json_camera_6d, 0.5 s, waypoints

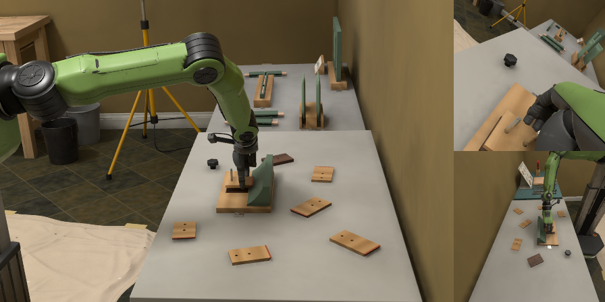R 44 75 1766, 5 93 37, 8 -37 93, 52, tips 15 11 124, 24 78 125, 6 77 125, -10 42 56. Base. Camera 771, -5 -93 -37
{"arm": {"position": [0.044, 0.075, 1.766], "rotation": [-0.996, 0.023, 0.090, 0.075, -0.371, 0.926], "gripper": 0.052, "thumb": [0.015, 0.011, 0.124], "index": [0.024, 0.078, 0.125], "middle": [0.006, 0.077, 0.125], "ring": [-0.010, 0.042, 0.056]}, "base": [0.000, 0.000, 0.000]}

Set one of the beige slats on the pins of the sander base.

{"arm": {"position": [0.045, 0.086, 1.771], "rotation": [-0.996, 0.022, 0.088, 0.073, -0.374, 0.925], "gripper": 0.037, "thumb": [0.015, 0.020, 0.124], "index": [0.024, 0.074, 0.125], "middle": [0.006, 0.073, 0.124], "ring": [-0.010, 0.042, 0.057]}, "base": [0.000, 0.000, 0.000]}
